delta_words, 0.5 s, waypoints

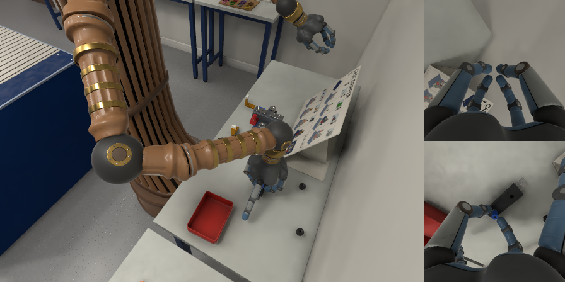R 181 802 441, -1 100 0, 87 1 -50, 25, tips 0 -22 179, 146 0 158, 0 22 178, -145 0 158. L 531 607 1054, 79 60 -8, 32 -29 90, 19, tips 0 19 179, 20 0 179, 0 -19 179, -19 0 179. Base. Camera 845, 0 78 63, 100 0 0

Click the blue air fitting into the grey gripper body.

R right 1 down 2 tipaway 0 close 6t500504500i500500501m500496500 L right 0t500501500i500501500m500500500r500500500 B500500500
